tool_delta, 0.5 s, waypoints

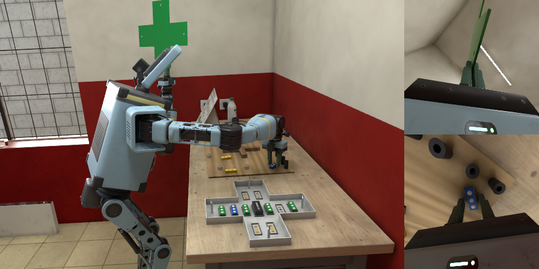R 324 605 1312, 0 100 -1, 73 -1 -69, 34. L -227 158 1843, 5 -100 6, -57 -8 -82, 4. Base. Camera 635, -1 32 95, 100 5 0

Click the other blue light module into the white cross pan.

R500501502500500500466 L499501502499501500496 B500500500
